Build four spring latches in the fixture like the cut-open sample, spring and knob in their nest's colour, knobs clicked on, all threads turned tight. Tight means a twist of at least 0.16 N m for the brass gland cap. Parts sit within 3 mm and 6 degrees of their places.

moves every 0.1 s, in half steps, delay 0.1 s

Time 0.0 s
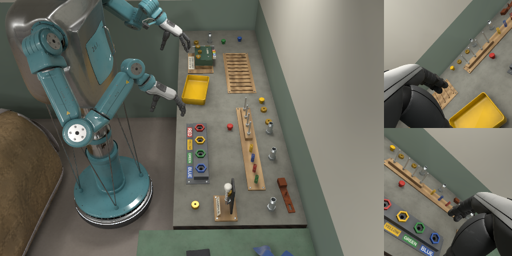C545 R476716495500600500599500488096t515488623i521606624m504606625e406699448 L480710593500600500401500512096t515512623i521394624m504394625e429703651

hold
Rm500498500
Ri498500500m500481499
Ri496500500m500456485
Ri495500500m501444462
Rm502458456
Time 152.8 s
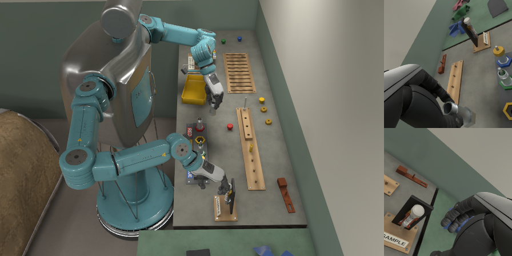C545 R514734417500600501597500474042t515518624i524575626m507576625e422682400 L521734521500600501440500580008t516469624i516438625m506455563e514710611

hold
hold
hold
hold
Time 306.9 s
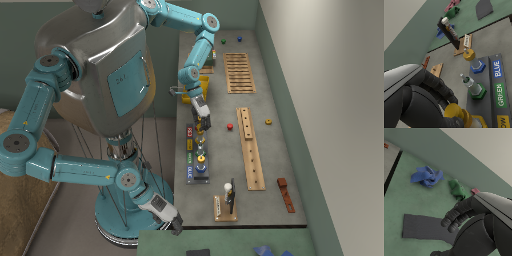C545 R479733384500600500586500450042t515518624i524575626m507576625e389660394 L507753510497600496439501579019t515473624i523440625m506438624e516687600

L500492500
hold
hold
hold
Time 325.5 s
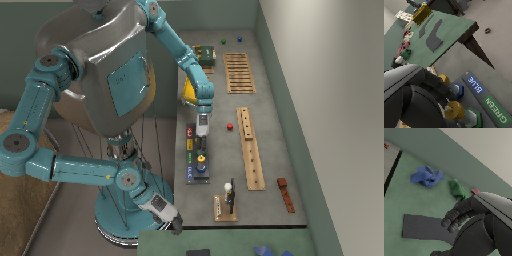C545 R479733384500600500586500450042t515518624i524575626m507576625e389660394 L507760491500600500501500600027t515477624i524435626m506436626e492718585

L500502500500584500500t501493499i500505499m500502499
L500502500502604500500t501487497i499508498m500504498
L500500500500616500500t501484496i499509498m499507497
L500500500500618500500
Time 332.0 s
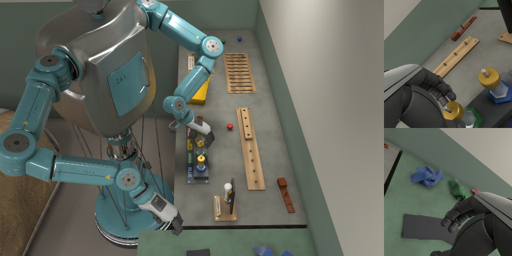C545 R479733384500600500586500450042t515518624i524575626m507576625e389660394 L508761491499600499400499495033t516477624i524429626m506430625e517688550

L498498500502382500500e466492426
L498500500502382500500e471486436
L500500498500382500500e476484450
L500498498500382500500
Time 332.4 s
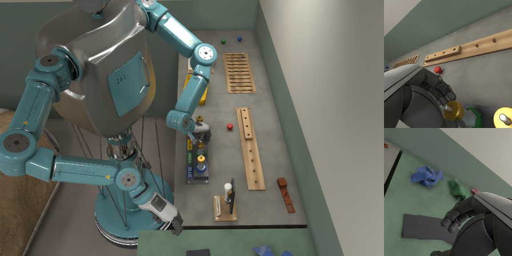C545 R479733384500600500586500450042t515518624i524575626m507576625e389660394 L507761492500600500437500422033t516477624i524429626m506430625e510686535

L500498498500384500500
L498502500500384500500e489510493
L500502500500384500500
L502500500500384500500
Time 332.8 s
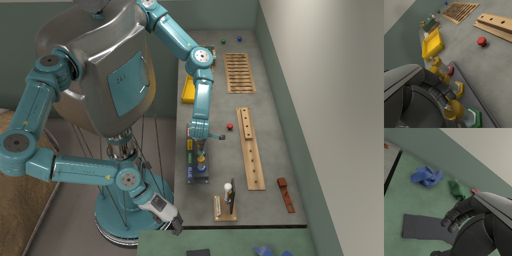C545 R479733384500600500586500450042t515518624i524575626m507576625e389660394 L507760491500600500517500401033t516477624i524429626m506430625e506687530

L502500502500384500500
L500500502500382500500
L502500500500382500500
L502500500500384500500
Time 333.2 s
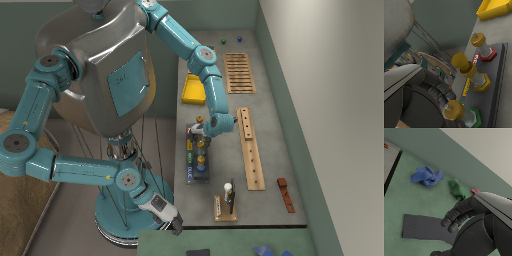C545 R479733384500600500586500450042t515518624i524575626m507576625e389660394 L507760491500600500590500456033t516477624i524429626m506430625e512691543

L500500500500384500500
L500500502500382500500e509534620
L500502502498382500500
L500500502498392500500
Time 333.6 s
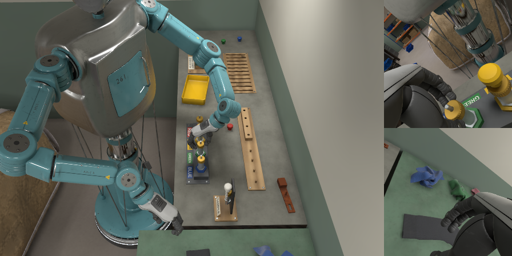C545 R479733384500600500586500450042t515518624i524575626m507576625e390659394 L508760491500600501592499538033t516477624i524429626m506430625e514697566

L500500500498412500500
L498500500498440500500
L498500500498470500500
hold
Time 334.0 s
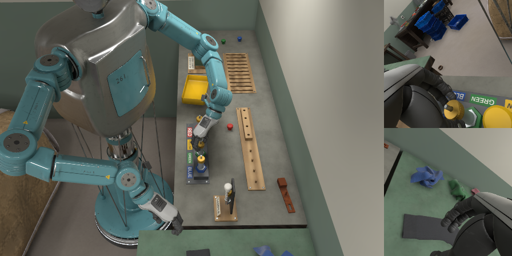C545 R479733385500600500586500450042t515518624i524575626m507576625e390659394 L508760491500600500560500580033t516477624i524429626m506430625e513699577

hold
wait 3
L500502500
hold
hold
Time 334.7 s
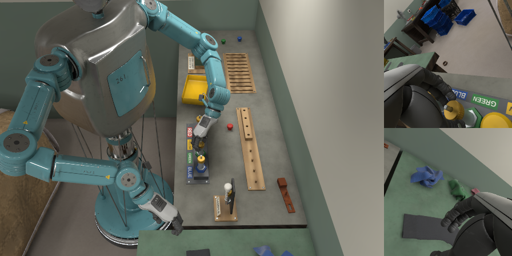C545 R479733384500600500586500450042t515518624i524575626m507576625e390659394 L508760491500600500557500582033t516477624i524429626m506430625e513700578

hold
L500500500502502500500t499495500i500506500m500505500
L500498500502504500500
L500498500500506500500t500495500i500506500m500505500
L500500502500510500500t500501500i499502500m500505500
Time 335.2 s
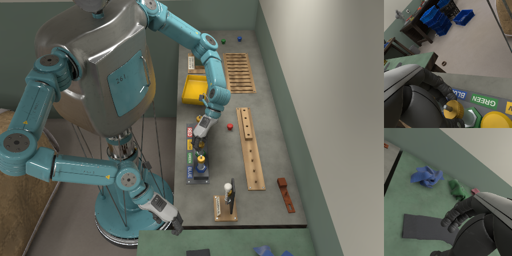C545 R479733384500600500586500450042t515518624i524575626m507576625e390659394 L508761491500600500558500581027t515475624i524433626m506433625e513699578

L500502502500528500500m500503500
L500502500500552500500t500493499i499505499m500502499
L500502500500580500500t501486497i499508498m500504498
L500502500500600500500t501487497m500504498
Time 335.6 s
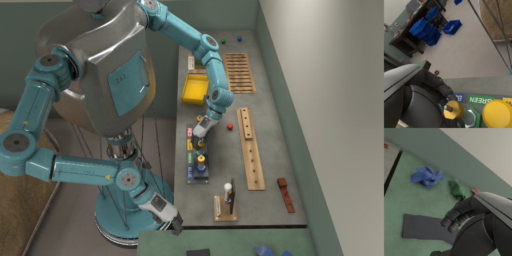C545 R479733384500600500586500450042t515518624i524575626m507576625e390659394 L507761491500600500574500568025t515475625i524434626m506436626e514699573

L500502500500612500500m500505498
L500502500500614500500i499508498
L500502500500614500500t500488497
L500502500500614498500t500486496i499509497m500506497
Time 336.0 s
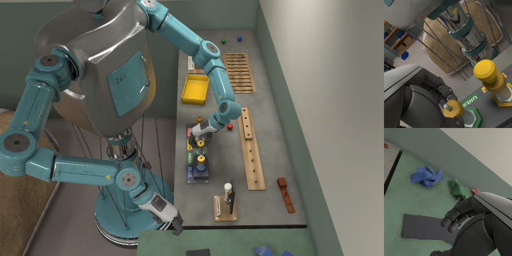C545 R479733384500600500586500450042t515518624i524575626m507576625e390659394 L507761491500600500600500499022t516473624i524435626m506436625e513694552

L500502502500614498500t500485496i499510497m500507497
L500500502500612498500t501485496
L500500500500612500500
L500500500500612500500
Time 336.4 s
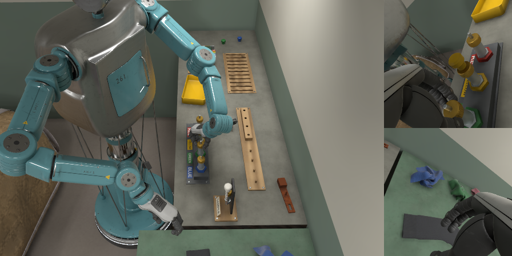C545 R479733384500600500586500450042t515518624i524575626m507576625e390659394 L507761491500600500568500427022t515473624i525436626m507436625e508689534

L500500500500614500500
L500502500500614500500e506494500
L500500500500612500500
L500500500500610500500
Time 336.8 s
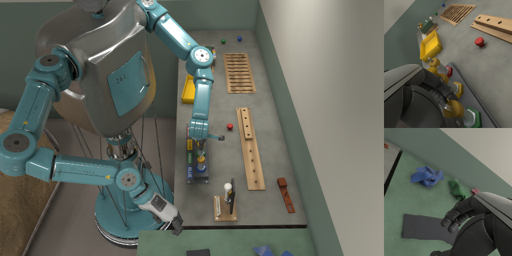C545 R479733384500600500586500450042t515518624i524575626m507576625e390660394 L507761492500600500493500400022t515473624i525436626m507437625e507686531

L500502500500612500500
L500502500500612500500e530472526
L500500500500612500500
L500500500500612500500
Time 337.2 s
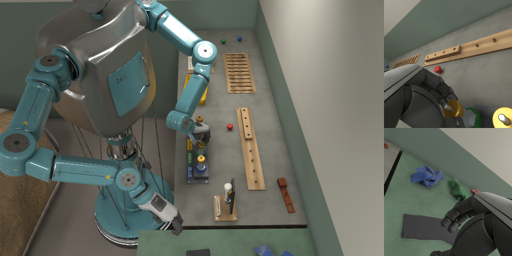C545 R479733384500600500586500450042t515518624i524575626m507576625e389660394 L508761492500600500423500436022t515473624i525436626m507437625e512681534

L500502500500612500500e538470547
L500502500500608500500e537476559
L500500500500592500500
L500500498500570502500
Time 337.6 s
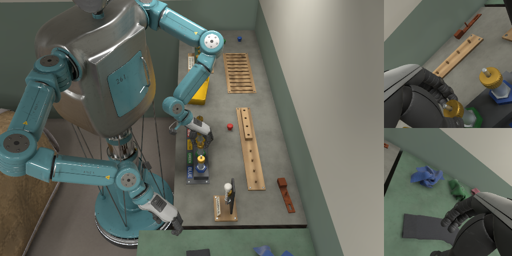C545 R479733384500600500586500450042t515518624i524575626m507576625e389660394 L508761492500600500401500510022t515473624i525436626m507437625e519675543

L500500498500540502500
L500500498500514500500
Lt502485496i498509497m499506498
hold
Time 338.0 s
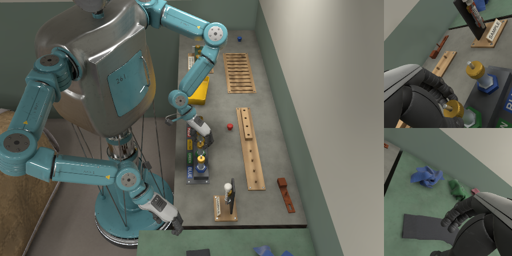C545 R479733384500600500586500450042t515518624i524575626m507576625e390659394 L508761492500600500410500543022t515473624i525436626m507437625e522670548

hold
L500500500
Lt502488497i499507498m500504499
L500500500500498500500t501496499i500502499m500501499
L500500500500494500500t500501500i500499500m500499500
L500500500500488500500t500501500i500499500m500499500
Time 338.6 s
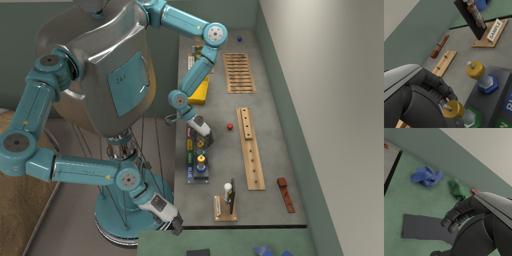C545 R479733384500600500586500450042t515518624i524575626m507576625e390659394 L508761492500600500409500542023t515474624i525435625m506436625e522670548

L500500500500482500500t500502500i500498500m500498500
L500500500500466500500t500502500i500498500m500498500
L500500500500446500500t500503500i500497500m500497500
L500500498500420500500
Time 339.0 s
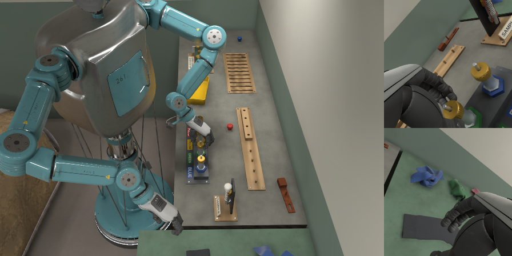C545 R479733384500600500586500450042t515518624i524575626m507576625e390659394 L508761492500600500403500524028t515476624i525433625m506433625e521672546

L500500498500402500500i500497500m500497500
L498500500500394500500t501500500
L498498500500392500500t500499500i499499500
L500500500502392500500
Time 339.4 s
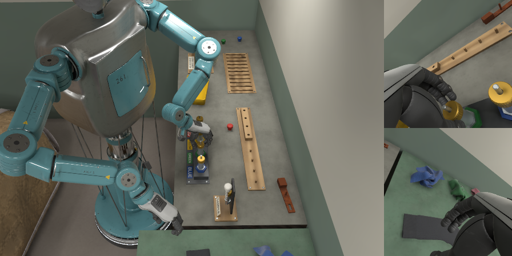C545 R479733384500600500586500450042t515518624i524575626m507576625e390659394 L507761492500600500410499456033t515477624i525429626m506430625e515681539

L500500500502392500500e469516462
L500500500500392500500e477498464
L502498498500392498500
L500498500500390500500
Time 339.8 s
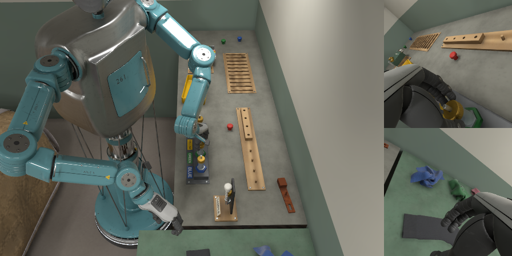C545 R479733384500600500586500450042t515518624i524575626m507576625e389660394 L507761491500600500468500405032t515477624i524429626m506430625e508686532

L498500502500390500500
L502502500500392500500
L502502500500392500500
L502500500500392500500
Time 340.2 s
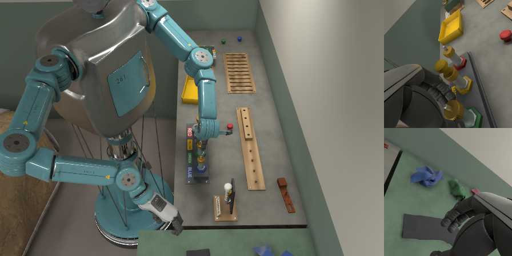C545 R479733384500600500586500450042t515518624i524575626m507576625e389660394 L507761491500600500545500410032t515477624i524429626m506430625e506688531

L500500502500392500500
L500500502500392500500
L502500500500394500500
L502500500500410500500
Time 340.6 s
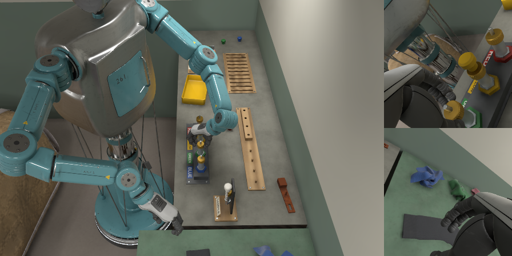C545 R479733384500600500586500450042t515518624i524575626m507576625e389660394 L507761491500600500597500477032t515477624i524429626m506430625e512693546

L500500502500432500500
L500500500500462500500
L500500500
hold
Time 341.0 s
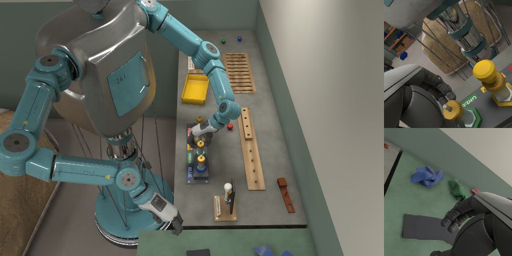C545 R479733385500600500586500450042t515518624i524575626m507576625e389660394 L508761491500600500600500509032t515477624i524429626m506430625e514696555

hold
hold
L500500500500502500500t500495500i500505500m500505500
L500500498500504500500
L500500498500506500500t500495500i500506500
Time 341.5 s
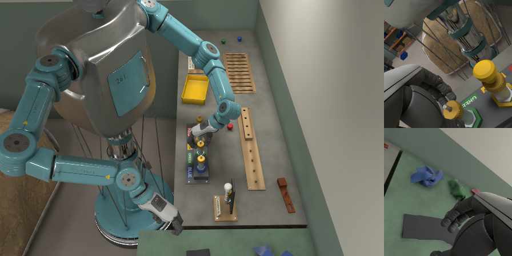C545 R479733384500600500586500450042t515518624i524575626m507576625e389660394 L508761491500600500600500508028t515475624i524432626m506432625e514696555

L500500500500510500500t500501500i500503500m500505500
L500500500500528500500t500495499i500503499m500502499
L500502500500554500500t501481494i499509497m500507497
L500502500500584500500t503470489i498514495m500511494
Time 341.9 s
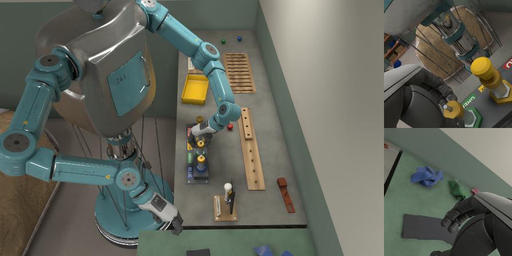C545 R479733385500600500586500450042t515518624i524575626m507576625e390660394 L507761491500600499600500493024t515474625i524435626m506436625e513695552

L500502500500604500500t502476492i498511497m500509496
L498500500502614498500t502474491i498513496m500511496
L498500500502618498500t502472489i498514495m500512495
L500502500500618500500t503468487i497516494m499514494
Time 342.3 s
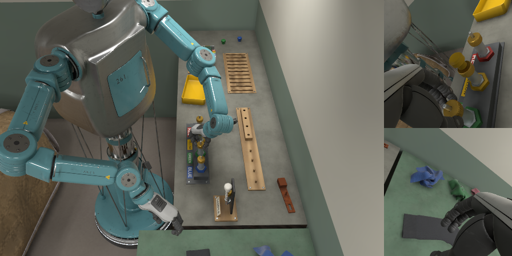C545 R479733384500600500586500450042t515518624i524575626m507576625e390660394 L507761491500600500569500428021t516472624i524435625m506436625e508690536

L500502500500618500500m499514494
L500500502500616500500
L500500502500614500500e513492509
L500502502500598500500
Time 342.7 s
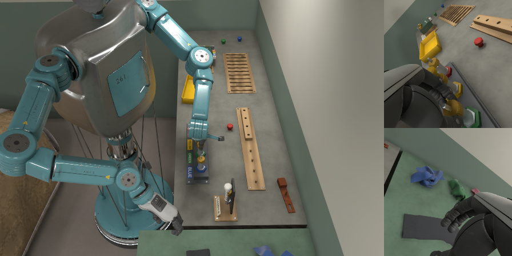C545 R479733384500600500586500450042t515518624i524575626m507576625e390660394 L507761491500600500492500400021t516471624i523435625m505436624e506687530

L500502500500580500500
L500500500500570500500
L500500500500568500500
L500502500500568500500
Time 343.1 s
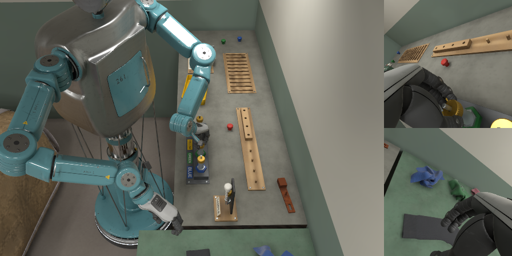C545 R479733384500600500586500450042t515518624i524575626m507576625e389660394 L507761492500600500438500422021t516471624i523435625m505436624e510684533

L500502500500568500500
L502500500500570500500e522486526
L502502500500570500500t502469487
L502502500500568500500
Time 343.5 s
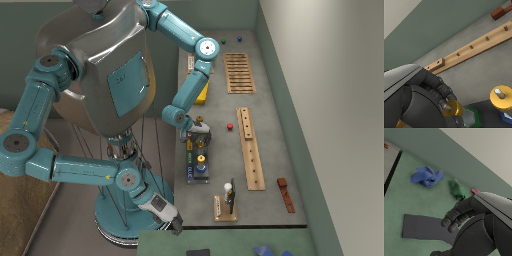C545 R479733384500600500586500450042t515518624i524575626m507576625e389660394 L507761492500600500408500461021t516471624i523435625m505436624e514680536

L500500500500568500500
L502502500500568502500e525478534
L502502500500570502500e526486546
L502500500500570500500
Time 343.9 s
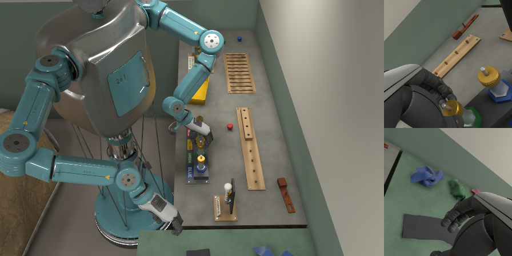C545 R479733384500600500586500450042t515518624i524575626m507576625e389660394 L507761492500600500400500510021t517471624i523435625m505437624e519675542

L502502498498566500500
L500502496498552500500t497469487m501512495
L500500496500536500500
L500500498500484500500t493469487m501510495
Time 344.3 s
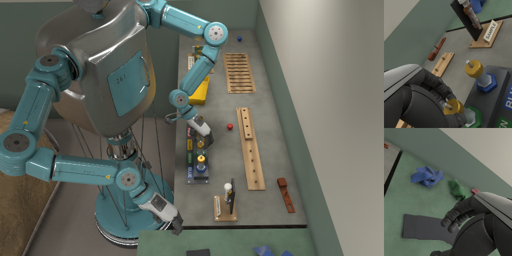C545 R479733385500600500586500450042t515518624i524575626m507576625e390660394 L508761492500600500413500549020t521471624i523434625m505438624e523671549

hold
hold
hold
hold
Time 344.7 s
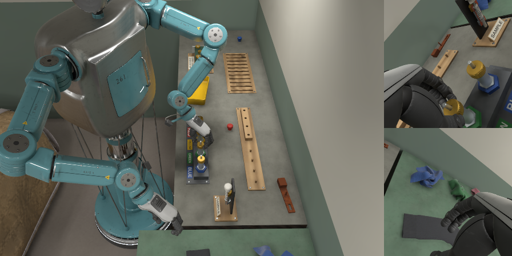C545 R479733384500600500586500450042t515518624i524575626m507576625e389660394 L507761492500600500408500540021t518471624i523434625m506437624e522672549

L502500498500506500500t495470488m500512495
L502500496500510500500
L502500496500510500500
L502500496
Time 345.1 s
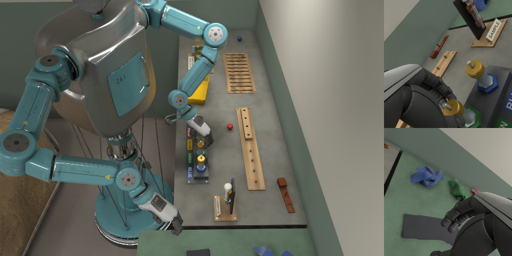C545 R479733385500600500586500450042t515518624i524575626m507576625e389660394 L508761492500600500410500544021t518471624i523434625m506437624e523671549

Lt494469487i499517495
hold
hold
L500500500500500500500
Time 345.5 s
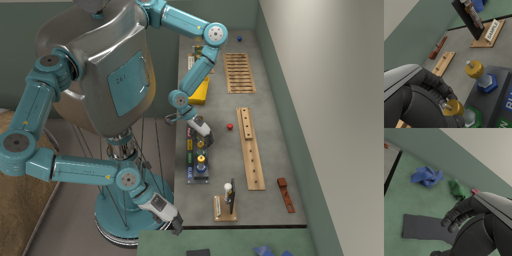C545 R479733385500600500586500450042t515518624i524575626m507576625e390660394 L508761492500600500410500545021t518471624i525435625m506437624e523671549

hold
hold
Lt493469487i497516495
L500500500500500500500
hold
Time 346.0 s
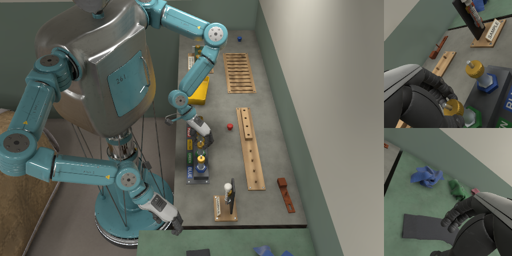C545 R479733384500600500586500450042t515518624i524575626m507576625e389660394 L507761492500600500410500544021t517471624i525435625m506437624e523671549

hold
hold
L500500496t501480493i498512496m500508497
L500500496500500502500t508498500i499503499m499500500
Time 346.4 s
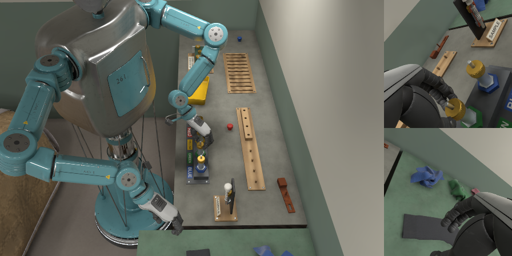C545 R479733385500600500586500450042t515518624i524575626m507576625e390660394 L508761492500600500410500543011t504464621i525435625m507440623e523671549

L500502498t509511504i500497501m500494502
Lt508512504i500496501m500492503
L498502498t508510502i500496500m500494501
L498498496t506507501i500496500m500496500
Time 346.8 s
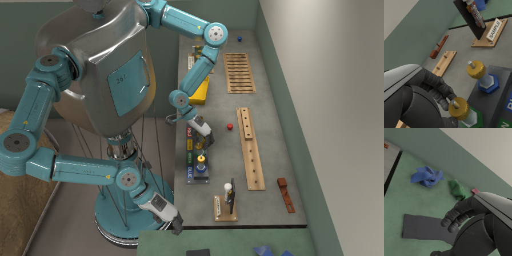C545 R479733385500600500586500450042t515518624i524575626m507576625e390660394 L508761492500600501410499543020t509470623i525434626m506436625e523671549

L500478498t505509501i500494500m500493500
L502452500t504511501i500492500m500491501
L508426505500494500500t503510501i499494500
L517412511500488500500t500504500
